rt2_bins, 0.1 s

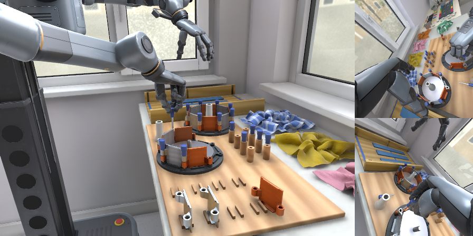R 375 -210 144, 7 6 -100, 86 50 9, 5, tips 16 37 123, 25 59 125, 6 57 124, -14 43 56. L 499 -30 274, 1 -1 -100, -65 76 -1, 96, tips 17 13 122, 29 -106 123, 6 -107 125, -18 -107 121. Base. Camera 236 -916 368, 20 92 -34, 97 -23 -4

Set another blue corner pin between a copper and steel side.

0 128 128 125 128 128 128 255 128 128 128 128 128 128 128 128 128 128 128 128 128 128 128 128 128 128 0 128 128 128 128 128 128 128 128 128 128 128 128 128 128 128
